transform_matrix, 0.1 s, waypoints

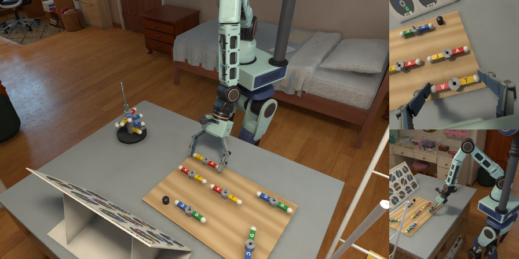R 450 309 862, 47 15 -87, 32 -95 1, 127. Base. Camera 892 942 1641, -42 -66 -63, -84 55 -2
matrix: 0.822 0.320 0.471 0.450 0.282 -0.947 0.151 0.309 0.495 0.008 -0.869 0.862; gripper: 0.127
base: 0.000 0.000 0.000

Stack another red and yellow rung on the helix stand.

matrix: 0.823 0.315 0.473 0.458 0.274 -0.949 0.154 0.304 0.497 0.003 -0.868 0.922; gripper: 0.112
